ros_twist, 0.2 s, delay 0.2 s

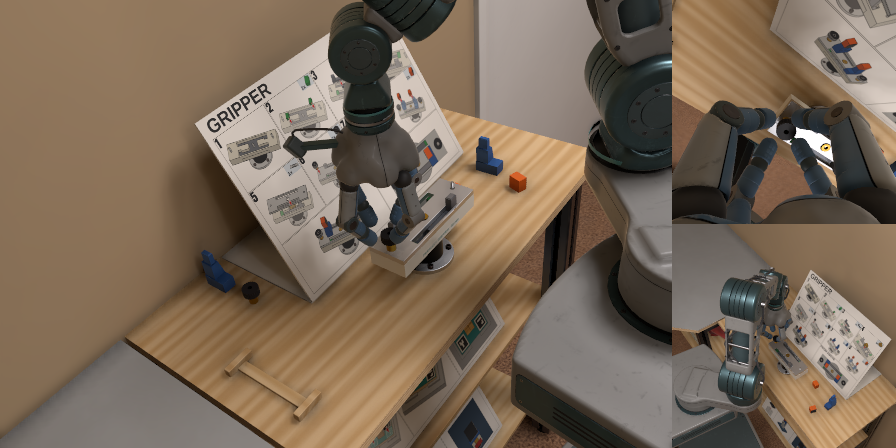R 409 113 124, 0 0 -100, -1 -100 0, 31, tips 0 -25 158, 25 0 158, 0 25 158, -25 0 157. Base. Camera -123 581 722, 62 -46 -64, -68 -72 -14

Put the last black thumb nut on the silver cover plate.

twist: {linear: {x: 0.046, y: 0.110, z: 0.022}, angular: {x: 0.00, y: 0.00, z: 1.06}}
gripper: {position: 0.031}
thumb: {thumb_x: 0.000, thumb_y: 0.000, thumb_z: 0.000}
index: {index_x: 0.000, index_y: 0.000, index_z: 0.000}
middle: {middle_x: 0.000, middle_y: 0.000, middle_z: 0.000}
ring: {ring_x: 0.000, ring_y: 0.000, ring_z: 0.000}
cmd_vel: {linear: {x: 0.000, y: 0.000}, angular: {z: 0.00}}
